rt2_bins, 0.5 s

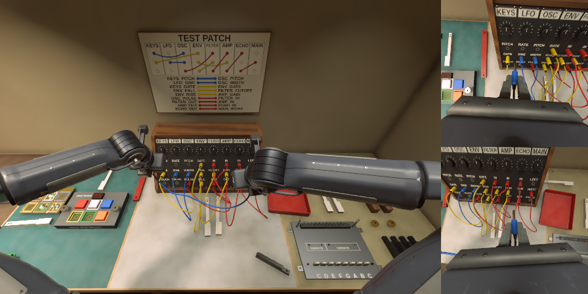R 434 -80 262, 52 9 -85, 17 -99 0, 12. L 521 221 222, 47 -3 -88, -6 -100 0, 12. Base. Head 0 42. Camera 56 0 747, 74 0 -67, 0 -100 0

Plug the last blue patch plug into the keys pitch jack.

0 130 198 127 129 129 129 255 167 143 79 128 132 138 255 128 128 128 128 128
